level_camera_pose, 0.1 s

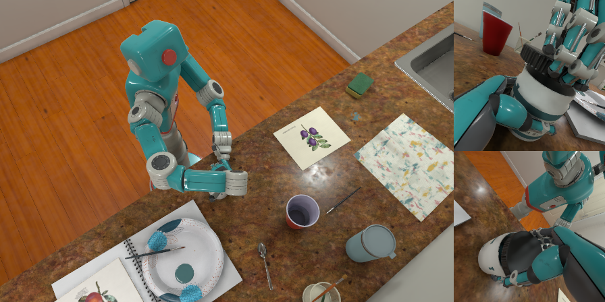R -28 933 350, 0 100 0, -55 0 84, 63, tips 8 -7 81, 15 69 82, 3 70 83, -8 69 80, -18 64 70. L -28 994 354, -53 19 -83, -84 0 54, 63, tips 10 7 81, 14 -69 82, 4 -67 84, -8 -69 81, -19 -69 67. Camera 1028, 0 90 44, 100 0 0
R493733338500600500445500584063t500500500i500500500m500500500r500500500l500500500 L493749339447519417416500554063t500500500i500500500m500500500r500500500l500500500

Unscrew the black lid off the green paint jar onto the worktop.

R493731335500600500465500594052t499515501i498487503m500490501r501495501 L493749338447519417416500554051t499454496i499524503m499518499r501512501
